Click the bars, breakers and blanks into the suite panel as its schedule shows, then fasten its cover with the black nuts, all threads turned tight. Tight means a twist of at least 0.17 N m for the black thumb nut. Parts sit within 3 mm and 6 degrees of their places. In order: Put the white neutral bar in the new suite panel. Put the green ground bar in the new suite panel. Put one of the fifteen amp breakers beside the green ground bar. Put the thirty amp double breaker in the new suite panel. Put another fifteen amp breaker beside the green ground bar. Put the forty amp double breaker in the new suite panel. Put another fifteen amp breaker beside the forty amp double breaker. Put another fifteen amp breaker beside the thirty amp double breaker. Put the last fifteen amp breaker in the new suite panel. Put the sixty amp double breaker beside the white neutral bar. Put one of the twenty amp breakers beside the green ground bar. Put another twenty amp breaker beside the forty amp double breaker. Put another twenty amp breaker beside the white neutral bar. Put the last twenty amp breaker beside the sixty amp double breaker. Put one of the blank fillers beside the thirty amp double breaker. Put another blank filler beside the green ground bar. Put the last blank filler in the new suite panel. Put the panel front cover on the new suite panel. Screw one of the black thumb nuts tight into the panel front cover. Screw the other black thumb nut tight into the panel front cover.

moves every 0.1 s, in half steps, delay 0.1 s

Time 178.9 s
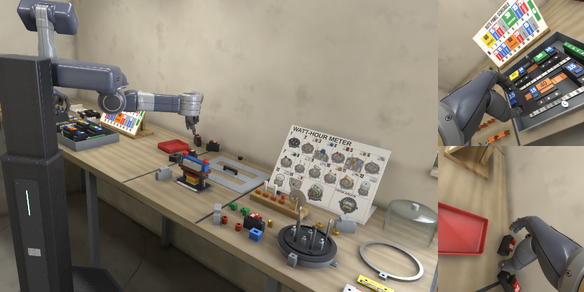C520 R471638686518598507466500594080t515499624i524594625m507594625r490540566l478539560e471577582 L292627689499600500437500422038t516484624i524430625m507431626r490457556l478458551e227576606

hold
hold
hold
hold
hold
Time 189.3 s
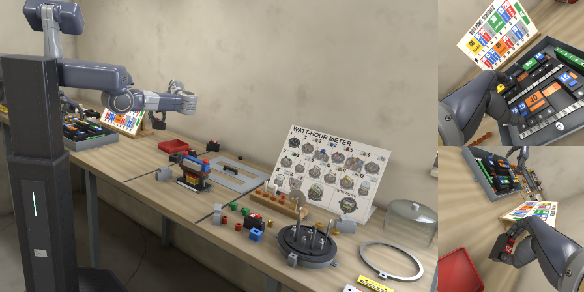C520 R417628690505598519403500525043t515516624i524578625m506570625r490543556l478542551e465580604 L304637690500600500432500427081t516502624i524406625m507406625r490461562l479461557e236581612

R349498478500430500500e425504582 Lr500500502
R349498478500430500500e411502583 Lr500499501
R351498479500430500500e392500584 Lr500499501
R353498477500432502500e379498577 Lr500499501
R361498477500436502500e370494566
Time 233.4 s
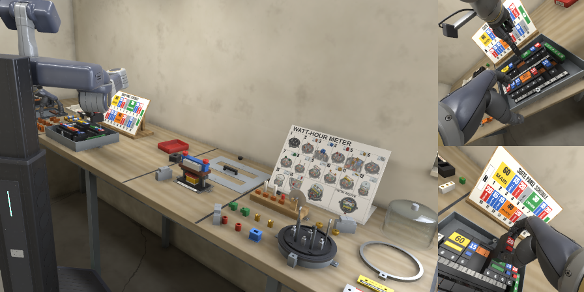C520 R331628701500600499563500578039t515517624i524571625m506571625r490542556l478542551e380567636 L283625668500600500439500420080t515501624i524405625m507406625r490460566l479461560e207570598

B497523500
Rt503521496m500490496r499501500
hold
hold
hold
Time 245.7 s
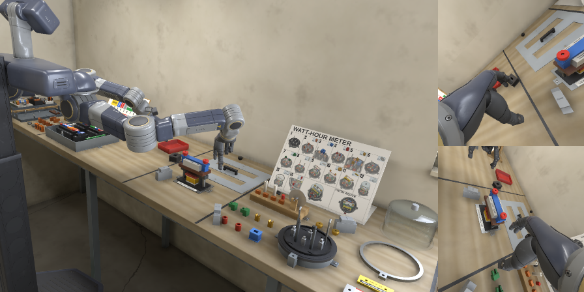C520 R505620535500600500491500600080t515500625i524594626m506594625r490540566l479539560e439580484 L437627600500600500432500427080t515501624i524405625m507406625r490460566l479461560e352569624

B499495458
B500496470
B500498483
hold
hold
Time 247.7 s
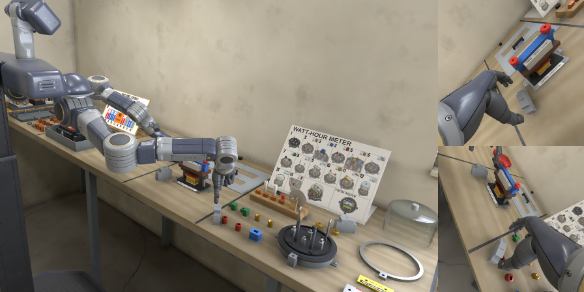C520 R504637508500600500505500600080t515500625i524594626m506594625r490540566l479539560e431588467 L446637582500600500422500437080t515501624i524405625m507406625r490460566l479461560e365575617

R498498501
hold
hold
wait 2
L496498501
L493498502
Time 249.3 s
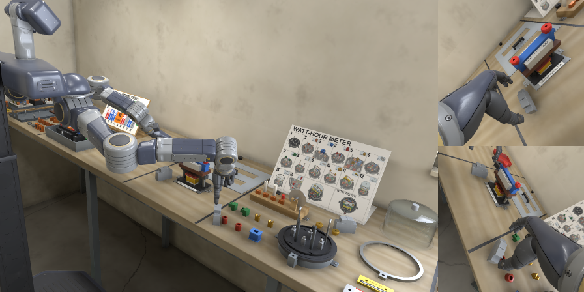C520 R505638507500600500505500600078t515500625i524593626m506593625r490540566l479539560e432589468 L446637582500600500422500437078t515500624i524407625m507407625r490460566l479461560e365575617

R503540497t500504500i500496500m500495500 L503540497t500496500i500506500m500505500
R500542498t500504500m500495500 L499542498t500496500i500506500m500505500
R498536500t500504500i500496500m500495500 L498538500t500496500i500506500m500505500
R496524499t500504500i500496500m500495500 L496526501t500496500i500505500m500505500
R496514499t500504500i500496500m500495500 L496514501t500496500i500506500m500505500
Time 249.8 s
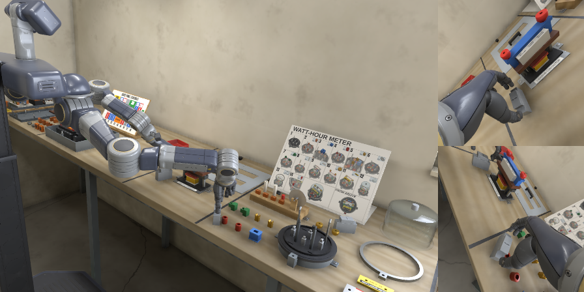C520 R506648507500600499505501600064t515507625i524587626m506585625r490540566l479539560e433593470 L447648581500600500423500437062t515493624i524417625m506415625r490460566l479461560e366580614

Rt500504500i500496500m500495500 Lt500496500i500505500m500505500
Rt500504500i500496500m500495500 Lt500496500i500505500m500505500
Rt500504500i500495500m500495500 Lt500496500i500505500m500505500
Rt500504500i500495500m500495500 Lt500496500i500504500m500505500
Rt500504500i500495500m500495500 Lt500496500i500504500m500505500
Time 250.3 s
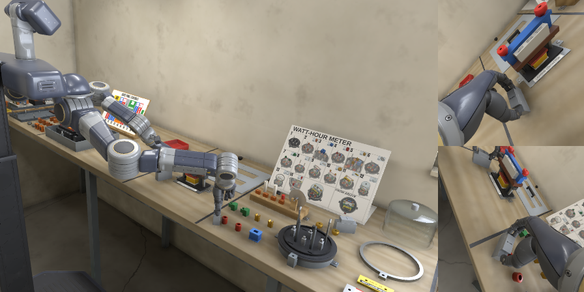C520 R506650507500600499505501600051t515513625i524581626m506577625r490540566l479539560e433594470 L447650581500600500423500437048t515487624i524425625m506423625r490460566l479461560e366581614

Rt500504500i500495500m500495500 Lt500495500i500504500m500505500
Rt500504500i500494500m500495500 Lt500495500i500504500m500505500
Rt499500500i500494500m501500500 Lt500499500i499500500m500501500
Ri500494500 Lt500491499i499503500m500503499r500500499l500500499
Rt500504499i500498499m500497499 Lt501483497i499506499m500506498r500500497l501500497
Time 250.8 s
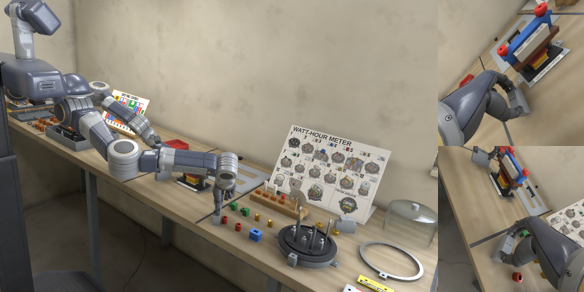C520 R506650507500600499505501600042t515516625i524573626m506572626r490540566l479539560e433594470 L447650581500600500423500437041t515485625i524429625m506428626r490460566l479461560e366581614

Rt501514498i499495499m499493498r500500498l500500498 Lt501478496i499510498m500509497
Rt502521496i499492498m499490497r500500497 Lr500500497l501499497
R496494501t502522496i499490498m500490497l501500497 Lt502479495i499512497m499511496r500500497l501500497
R496474501t502522496i499489498m500489497r500500497e502484499 L496492499t502479496l500500498
R493450502r500500497l501501498e502472492 L493484502m499511497r500500497l500500498
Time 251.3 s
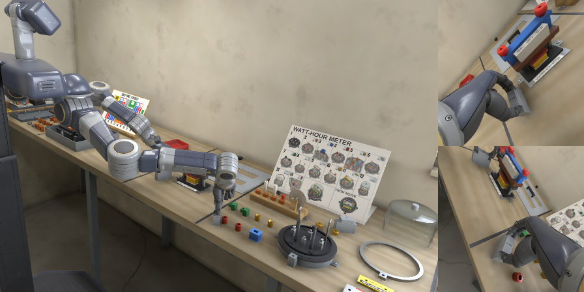C520 R506649507500600499505501600039t515517624i524571626m506571625r490540563l479539558e432594470 L447650581500600500423500437039t515482624i523429625m507428625r490460562l479461556e366581614

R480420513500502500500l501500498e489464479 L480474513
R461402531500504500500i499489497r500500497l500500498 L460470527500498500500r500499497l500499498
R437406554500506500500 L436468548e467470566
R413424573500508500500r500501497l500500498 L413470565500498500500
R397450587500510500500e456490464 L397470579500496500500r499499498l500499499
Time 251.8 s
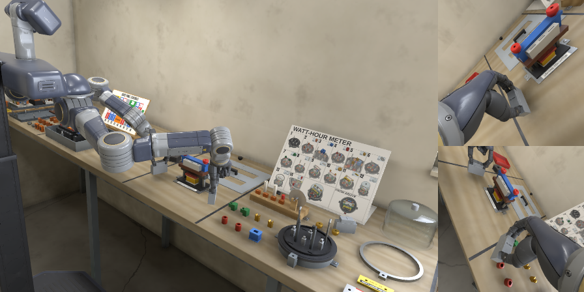C520 R498629513500600499508501600039t515517624i524571625m506571625r490540559l479540554e427586463 L439643587500600500423500436038t515483624i523429625m506429625r491459558l479460553e362576624

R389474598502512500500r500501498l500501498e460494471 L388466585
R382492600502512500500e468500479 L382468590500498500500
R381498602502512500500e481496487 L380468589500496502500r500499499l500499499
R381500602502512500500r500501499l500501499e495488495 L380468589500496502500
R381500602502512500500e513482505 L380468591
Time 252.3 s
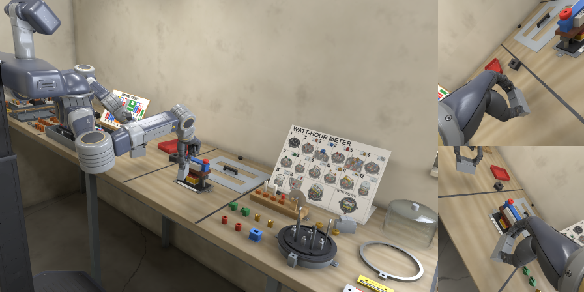C520 R469623539501600499519501598039t515517624i524571625m506571625r490541557l478541552e418584455 L409635610501600500425501434038t515483624i523429625m506429625r490458556l478459551e336568649

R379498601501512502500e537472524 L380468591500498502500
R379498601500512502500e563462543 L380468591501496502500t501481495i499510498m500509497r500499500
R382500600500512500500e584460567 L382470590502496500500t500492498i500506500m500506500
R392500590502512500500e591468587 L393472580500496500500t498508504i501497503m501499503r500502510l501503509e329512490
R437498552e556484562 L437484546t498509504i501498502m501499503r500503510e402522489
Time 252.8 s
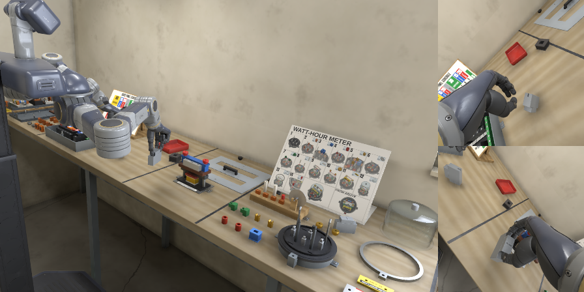C520 R437623567501600498529501596039t515517624i524571625m506571625r490542556l478542551e430575464 L377627635501600500427501432004t517460620i522442623m506440622r490457556l478458551e292559659

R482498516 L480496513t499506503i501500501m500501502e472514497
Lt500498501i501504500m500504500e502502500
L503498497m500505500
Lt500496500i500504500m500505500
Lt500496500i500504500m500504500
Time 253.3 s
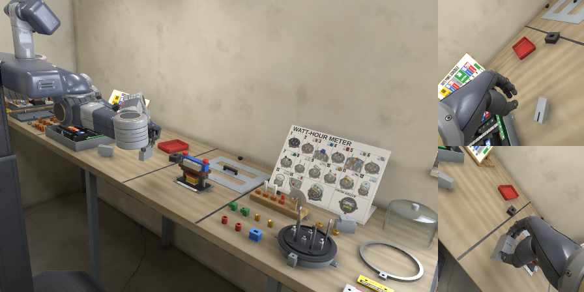C520 R429623574500600499532501595039t515517624i524571625m506571625r490542556l478542551e437573472 L370625641500600500428500431008t515466624i524443625m506443625r490460566l479461560e279562657

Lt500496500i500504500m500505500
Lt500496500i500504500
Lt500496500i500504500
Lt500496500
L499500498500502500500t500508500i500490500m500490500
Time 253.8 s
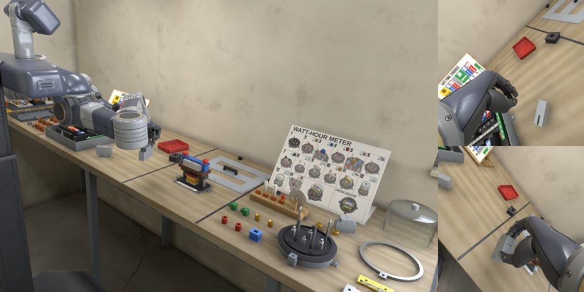C520 R429623574500600499532501595039t515517624i524571625m506571625r490542556l478542551e437573472 L369624641500600500428500431000t515460624i524448625m506449625r490460566l479461560e279562657

L497500497502508500500t500516500i500482500m500481500
L497504495503518503500t500521500i501477500m500478500
L496508493507536506500i499484500
L495510488511550507500i499492500e473496493
L495512486515560506500t500503500e473492491
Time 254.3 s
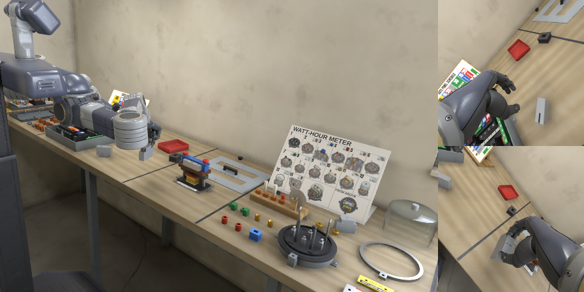C520 R429623574500600499532501595039t515517624i524571625m506571625r490542556l478542551e437573472 L369626640498600503418500443036t515478625i525427626m507427625r490460566l479461560e277562657

Rt503522495r499501500 L493514486517564506500m500499500e473494491
L493514486517564504500t500501500e471512493
L493514486516564502500e467528494
L491514487516566500500e469520490
L491514487517566496500e474500487
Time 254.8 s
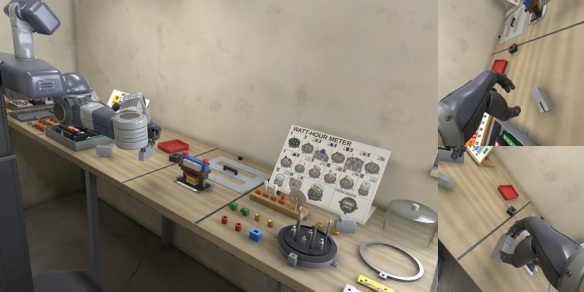C520 R429623574500600499532501595039t516517624i524571625m506571625r489543556l478542551e437573472 L368629637500598519400500498041t515482625i524425626m507425625r490460566l479461560e270564655

L491514487516566494500e476498488
L491514487516566494500e480512491
L490514489517566492500
L490516489515566489500
L490514489513566489500
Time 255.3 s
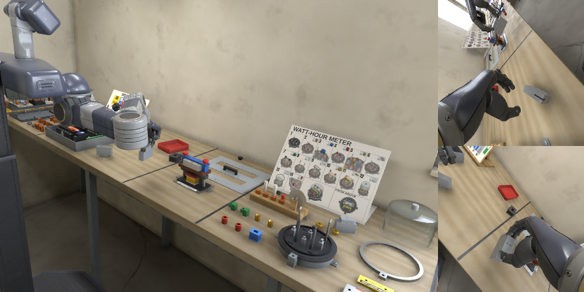C520 R429623574500600499532501595039t516517624i524571625m506571625r489543556l478542551e437573472 L367633635520594528417500556042t515482625i524425626m507425625r490460566l479461560e263567652

L490514491511566488500
L490516491510566486500
L490516491508564484500e506560493
L491514494506562483500
Rt501522496i498489498m500489496 L493512494505556487500
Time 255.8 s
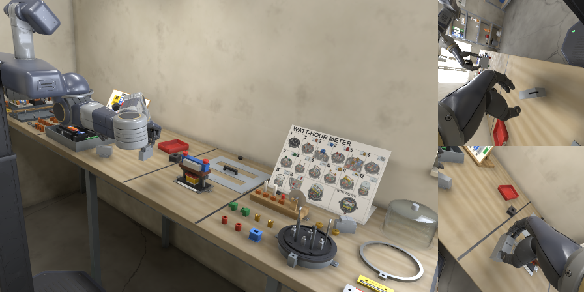C520 R429623574500600499532501595039t516517624i524571625m506571625r489543556l478542551e437573472 L365637632546587517465501594042t515482625i524425626m507425625r490460566l479461560e259588649

L495510495503544488500
L497506497502530492500
L497504497501518496500
hold
L498500500502502500500
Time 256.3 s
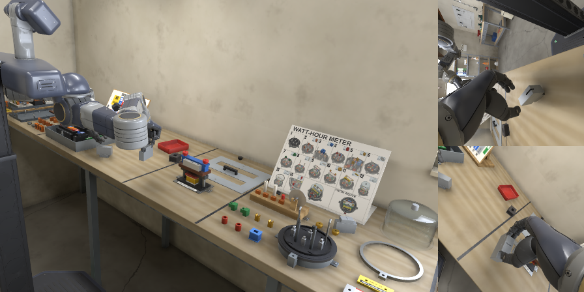C520 R429623574500600499532501595039t516517625i523571626m507570625r489543556l478542551e437573472 L365640630558582499500501600042t515482625i524425626m507425625r490460566l479461560e263595649

Le503490505
hold
hold
hold
Rt500522495
hold
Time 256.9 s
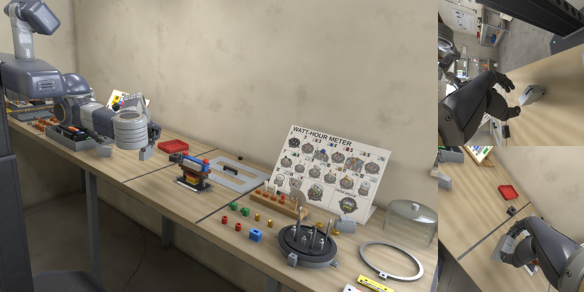C520 R429623574500600499532501595039t516517625i523571626m507570625r489543556l478542551e437573472 L365640630557582499501500600042t515482625i524425626m507425625r490460566l479461560e264594650

L500500498
hold
hold
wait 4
L499504498
L499510498
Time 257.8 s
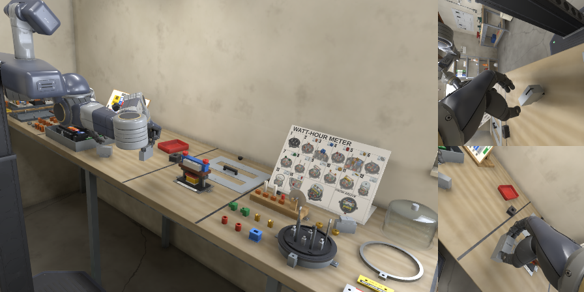C520 R429623574500600499532501595039t515517624i523571626m507570625r489543556l478542551e437573472 L365640630557582499501500600042t515482625i524425626m507425625r490460566l479461560e264594650

L500522498500502500500
L500532498
L499536498
L498536500e501512496
L498534500
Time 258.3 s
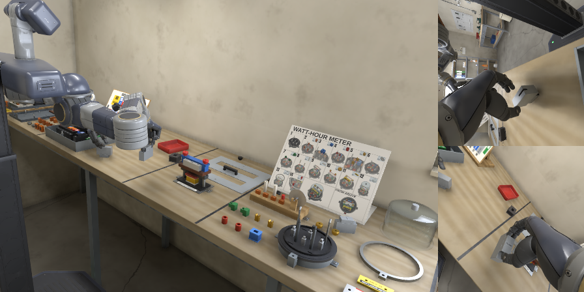C520 R429623574500600499532501595039t515517624i523571626m507570625r489543556l478542551e437573472 L365647630557582499502500600042t515482625i524425626m507425625r490460566l479461560e265598649

L499528498
L499518498
L498510500
L498504500
hold
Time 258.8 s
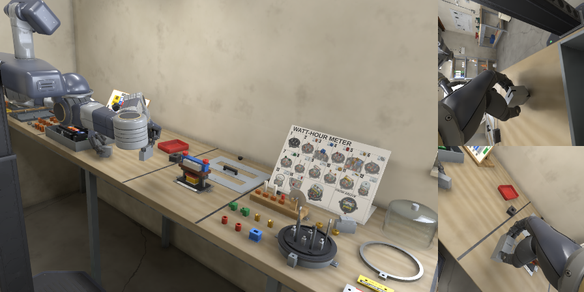C520 R429623574500600499532501595039t515517624i523571626m507570625r489543556l478542551e437573472 L365653630557582499502500600042t515482625i524425626m507425625r490460566l479461560e265601648

hold
Lt500494500i500505500m500505500
hold
Li500505500m500505500
Lt500495500i500506500m500505500
Lt500496500i500505500m500505500
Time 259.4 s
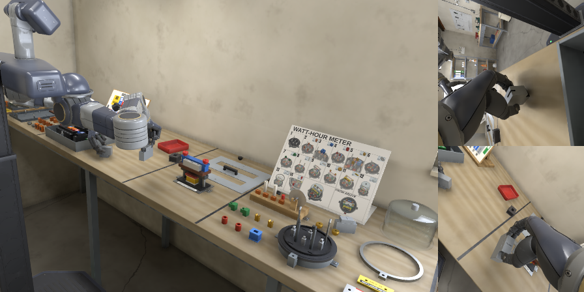C520 R429623574500600499532501595039t515517624i523571626m507570625r489543556l478542551e437573472 L365653630557582499502500600031t515476625i523430626m507430625r490460566l479461560e265601648

Lt500496500i500506500m500505500
Lt500495500i500506500m500505500
Lt500498500i500506500m500505500
Li500502499m500501499
Lt501490497i499504498m500503498r500500499l500500499
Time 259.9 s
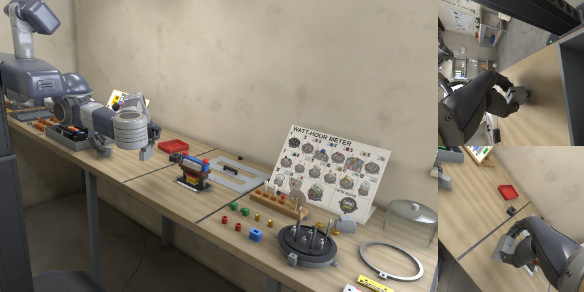C520 R429623574500600499532501595039t515517624i523571626m507570625r489543556l478542551e437573472 L365653630557582499502500600021t515473625i524437626m507436626r490460566l479461560e265601648

Lt502482494i499507497m499506497r500500497l500500497
Lt502478493i498510497m499509497l501500497
Lr500500497
Li498511497r500500497l501499497
Lm500509496
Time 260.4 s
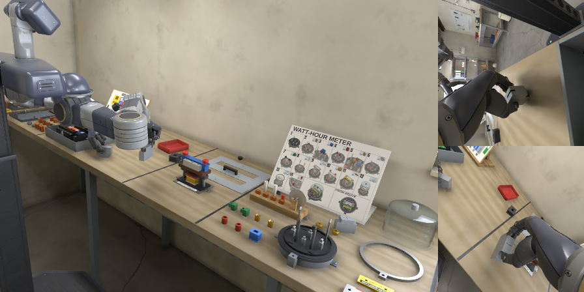C520 R429623574500600499532501595039t515517624i523571626m507570625r489543556l478542551e437573472 L365653630557582499502500600019t515471624i523436625m506436625r490460563l479461557e265601648

Lr500500497l500500498
Lr500499497l500500498
L499498498
L499494498
L500488500499496504500r500499498l500499498
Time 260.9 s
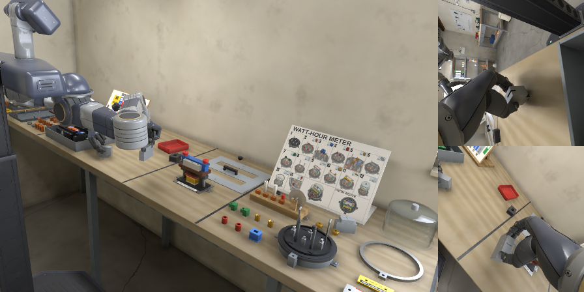C520 R429623574500600499532501595039t515517624i523571626m507570625r489543556l478542551e437573472 L365653630557582499502500600019t515471624i523437626m506437625r490459558l479460553e265601648

L502484499499492512500
L509484498499484529500
L515484498497476545500r499499499l500499499e561434544
L519486499494468556500e585426546
L522490502490464565500e602438538
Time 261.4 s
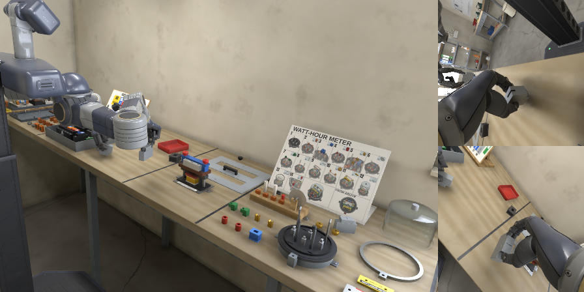C520 R429623574500600499532501595039t515517624i523571626m507570625r489543556l478542551e437573472 L367650630534594504487501599019t515471624i523437626m506437625r490458556l478459551e272592654

L522494502483462568500e607458525
L522498503477460566500e602474514
L519502507474460563500e596494504
L518502509470462561500e583508496
L516504508464462559500e579528489
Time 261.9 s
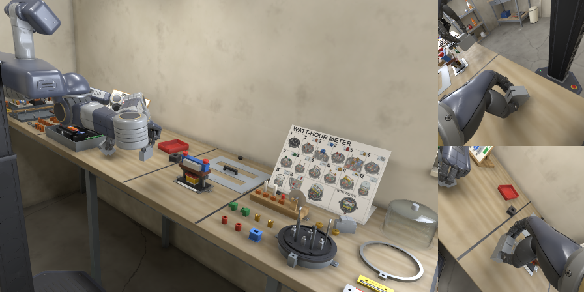C520 R429623574500600499532501595039t515517624i523571626m507570625r489543556l478542551e437573472 L371649631473595484452501588019t515471624i523437626m506437625r490458556l478459551e299582660

L516510508461462556500e572544483
L512514509463464548500e558546482
L508516508465470539500e547550479
L504514507473478526500
L501512502484488514500
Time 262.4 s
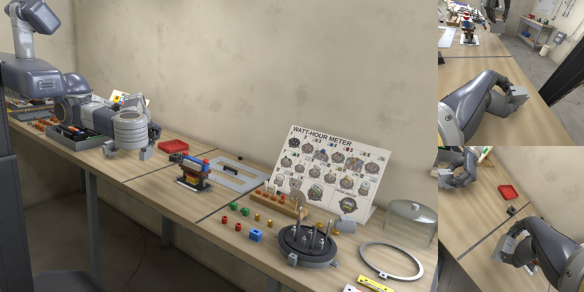C520 R429623574500600499532501595039t515517624i523571626m507570625r489543556l478542551e437573472 L374651632447563443427501568019t515471624i523437626m506437625r490458556l478459551e316592656

L498508501494496507500
L498504500e503514495
L498504500e500518494
Rt502522495i499490497m499489496 Lt501481494r500499500e501510496
L498502500
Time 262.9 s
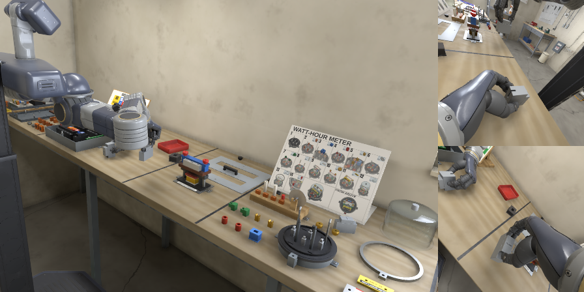C520 R429623574500600499532501595039t515517624i523571626m507570625r489543556l478542551e437573472 L374653632446557438424500566019t515471624i523437626m506437625r490458556l478459551e319598654

hold
hold
L496500499500498500500t501485496i499508498m499506498
Lt500495499i500503499m500502499
Lt500501500i500499500m500499500
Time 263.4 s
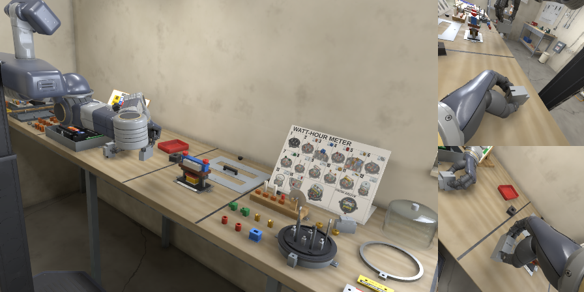C520 R429623574500600499532501595039t516517624i523571625m506570625r489543556l478542551e437573472 L374653632447557438424500565019t515471624i523437626m506436625r490457556l478459551e318598654

L499498498t500502500i500498500m500498500
Lt500503500i500497500m500497500
Lt500504500i500496500m500496500
Lt500509500i500490500m500491500r500502503l500500503
Lt500507500m500492500r500503504l500501503
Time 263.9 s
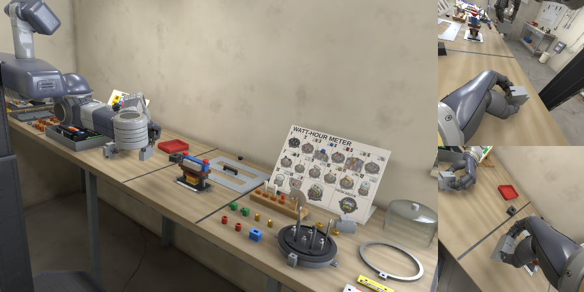C520 R429623574500600499532501595039t516517624i523571625m506570625r489543556l478542551e437573472 L374653632447557438424500565029t515476624i523432626m506432625r490457556l478459551e318599654

Lr500502506l501502506
Ll500501504
Ll500500503
Lr500500502l500500502
Lr500500502
Lr500500502
Lr500500502l501500501
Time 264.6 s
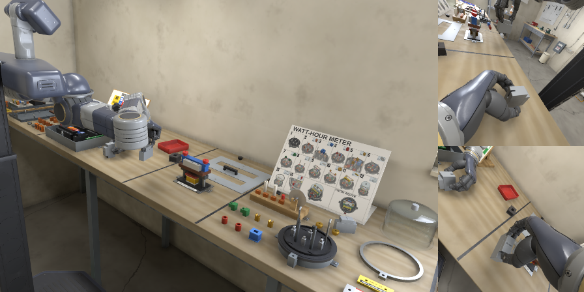C520 R429623574500600499532501595039t516517624i523571625m506570625r489543556l478542551e437573472 L374653632447557438424500565042t515482624i523425626m506425625r490460564l478460558e318598654

hold
L496498499505500497500
L495496497518500486500l500501501
L493494496532500473500e440468524
Rt500522496 L491490494543500459500e419458527
L490490491553500454500e404456521
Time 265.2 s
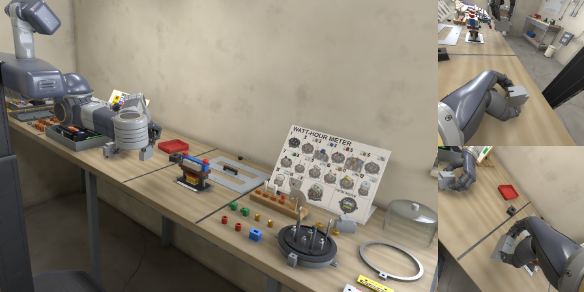C520 R429623574500600499532501595039t516517624i523571625m506570625r489543556l478542551e437573472 L374653632453570446424500565042t515482624i523424626m506425625r490460566l479461560e311595657

L488492489558500449500e394454512
L487494486564500444500
L487496484564500444500
L489496485561500447500e420464488
L491500487558500449500e441448489
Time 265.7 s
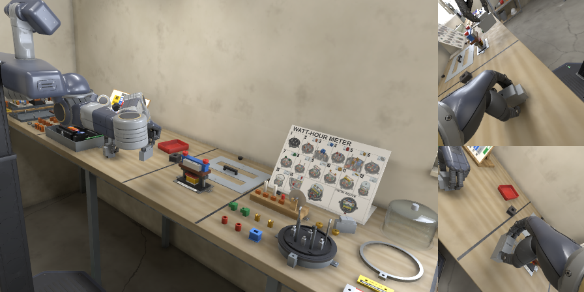C520 R429623574500600499532501595039t515517625i523571625m506570625r489543556l478542551e437573472 L373653631496600496424499565042t515482624i523424626m506425625r490460566l478461560e283583659

L493500488546502456500e465456493
L495500486534504465500e460514486
L497502489530502472500e441588471
L497500495526500478500e440604462
L496498499518500484500
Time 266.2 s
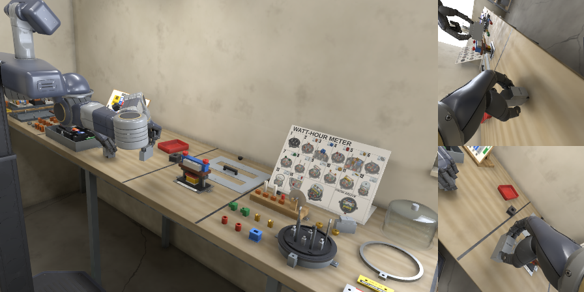C520 R429623574500600499532501595039t515517625i523571625m506570625r489543556l478542551e437573472 L373653630531588535424501565042t515482624i523424626m506425625r490460566l478461560e268584654

L498498500510500492500
L500500500505500497500
hold
hold
hold
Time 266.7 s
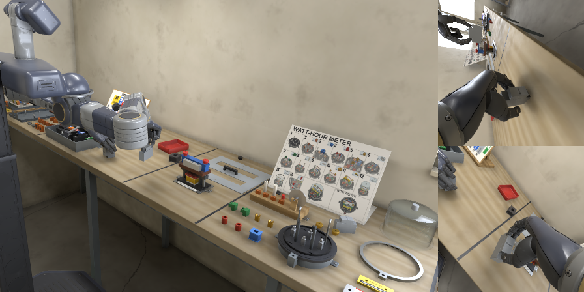C520 R429623574500600499532501595039t515517625i523571625m506570625r489543556l478542551e437573472 L373653630538582543424500565042t515482624i523424626m506425625r490460566l478461560e263594649

Rt502522495 Lt500495500i500506500m500505500
hold
Lt500495500i500506500m500505500
Lt500496500i500507500m500505500
Lt500496500i500507500m500505500
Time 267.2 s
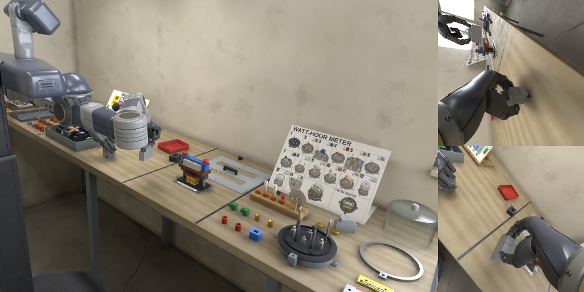C520 R429623574500600499532501595039t515517624i523571625m506570625r489543556l478542551e437573472 L373653630538582543424500565031t515477624i523431626m506430625r490460566l478461560e263594649

Lt500496500i500507500m500505500
Lt500496500i500507499m500505500
Lt500500499i500502499m500505500
Lm500505500
Lt501494499i500503499m500501499
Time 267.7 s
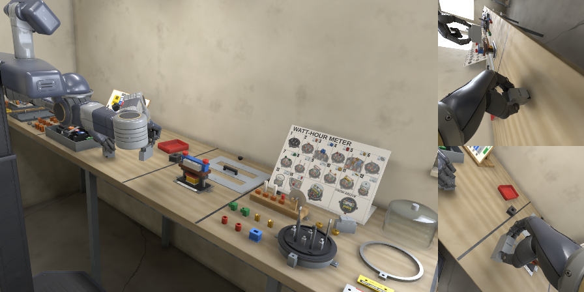C520 R429623574500600499532501595039t515517624i523571625m506570625r489543556l478542551e437573472 L373653630538582543424500565022t515475624i524438625m506437626r490460566l478461560e263594649

Lt501486497i499507498m500503498r500500498l500499498
Lt502479495i499510498m500506497r500500497l501500497
Lt502478494i498511497m499509496l501499497
Li498512496r500500497l501499497
Lt502480494r500500497
Ll500500498
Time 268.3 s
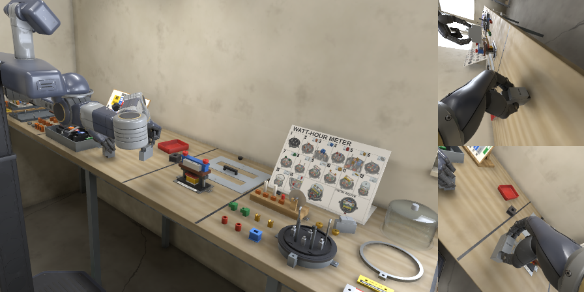C520 R429623574500600499532501595039t515517624i523571625m506570625r489543556l478542551e437573472 L373653630538582543424500565019t515472624i524439626m506437625r490460563l479460556e263594649

Lr500500497l500500498
L498498500
L498494500r500499497l500499498
L500490500497500503500
L500486500489500510500
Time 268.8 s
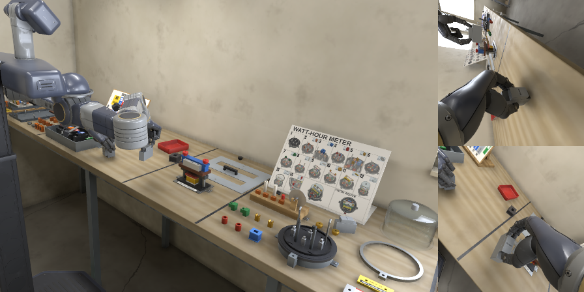C520 R429623574500600499532501595039t515517624i523571625m506570625r489543556l478542551e437573472 L373652630537582543424500565019t515473624i524439626m506438625r490459558l478459553e263594649

L501486502482500516500r500499499l500499498
L503488505474500522500e548426529
L505488505468498527500e537472518
L505492505460498535500r499499499e536520511
L505494505450500541500
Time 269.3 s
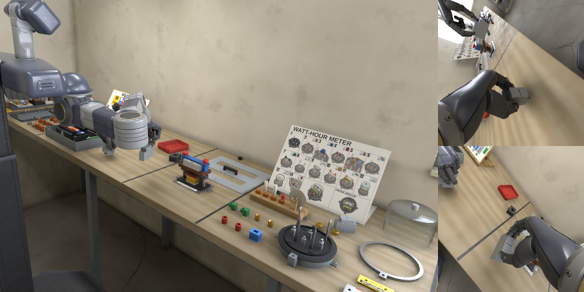C520 R429623574500600499532501595039t515517624i523571625m506570625r489543556l478542551e437573472 L373650631519595523424499565019t515473624i524439626m506438625r490458557l478458551e272580656

L507496506445502544500
L509502506445500546500
L507508506447500546500e586524510
L507512506447500546500e592526503
L506516508447500546500e597534494
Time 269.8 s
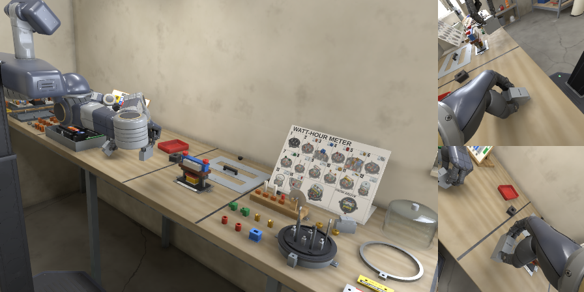C520 R429623574500600499532501595039t515517624i523571625m506570625r489543556l478542551e437573472 L374650631478594474424500565019t515473624i524439626m506438625r489458556l478458551e290588659

L504522507449500545500e601542484
L502526507455500540500e595542477
L501524504463500534500
L499518504476500523500
L498512501489500512500
